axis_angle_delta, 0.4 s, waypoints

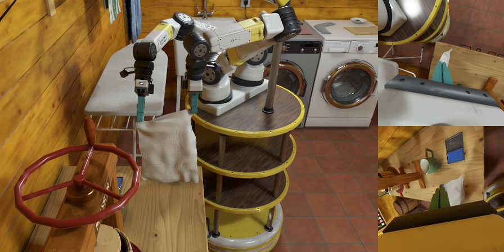R 83 581 304, -33 43 -84, 62 -57 -54, 2. L -70 439 352, 10 -9 -99, -70 70 -13, 2. Camera -846 1279 986, 59 -61 -53, -72 -70 1

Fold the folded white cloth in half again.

right position: 3.8 -3.6 4.3; rotation: -0.82 -0.55 -0.19 3.8; gripper: 0.3
left position: 3.6 -3.7 3.9; rotation: -0.73 -0.68 -0.02 4.0; gripper: 0.3
